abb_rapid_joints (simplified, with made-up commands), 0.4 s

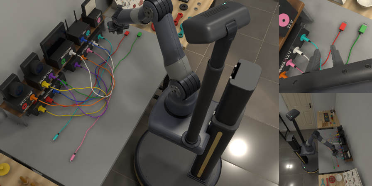R joints 22 38 87 -23 29 41, 567 -246 134, 36 -34 -87, -71 -71 -1, 28. Torso joints 488. Base. Camera -123 783 1320, 26 -50 -83, -88 -47 0
MoveAbsJ [21.7,38.3,87.1,-22.9,28.7,41.0], v10, fine, tool0;
g_MoveTo 28.0;
Set_torso [487.6];
Set_base [0.0,0.0,0.0];

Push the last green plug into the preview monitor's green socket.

MoveAbsJ [25.5,42.6,84.6,-32.7,32.5,61.4], v200, fine, tool0;
